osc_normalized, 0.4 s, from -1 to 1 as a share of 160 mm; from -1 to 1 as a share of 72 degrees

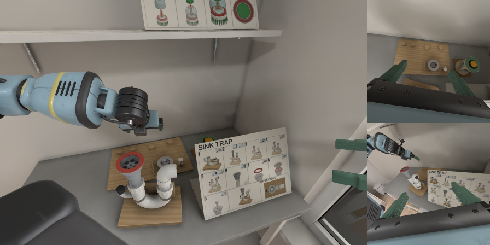R 442 -138 424, 24 89 -40, 96 -27 -4, 110. L 460 376 319, 52 38 -77, 58 -82 -1, 105. Base. Camera 117 41 644, 75 38 -55, 45 -89 0

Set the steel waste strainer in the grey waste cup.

[0.000, 0.000, 0.000, 0.000, 0.000, 0.000, -1.00, 0.220, 0.062, -0.386, -0.019, 0.036, -0.230, -0.91, 0.000, 0.000, 0.000]
